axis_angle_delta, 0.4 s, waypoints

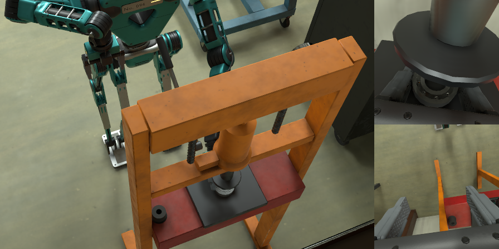R 381 -226 374, 0 0 -100, 0 100 0, 94. L 750 51 41, 90 -11 -42, -12 -99 0, 71. Camera 1403 -442 1803, -45 23 -86, 38 92 4

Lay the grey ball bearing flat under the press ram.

right position: 0.0 0.0 0.0
left position: 0.0 0.0 0.0; gripper: 8.8
